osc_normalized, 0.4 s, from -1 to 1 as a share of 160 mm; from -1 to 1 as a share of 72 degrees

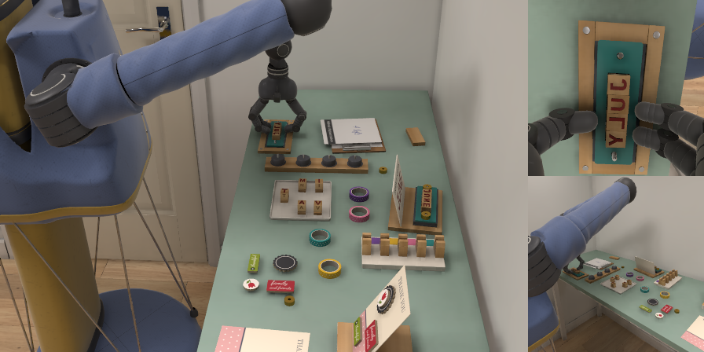R 526 231 16, -3 -3 -100, -100 8 3, 40, tips 0 -32 159, 15 30 160, -15 30 160. Base. Camera 575 -1553 985, -5 84 -53, 100 3 -4

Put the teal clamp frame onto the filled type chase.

[0.000, 0.000, 0.000, 0.000, 0.000, 0.000, 0.38, 0.000, -0.038, 0.003, 0.000, 0.038, 0.004, 0.000, 0.035, 0.001, 0.000, 0.000, 0.000]
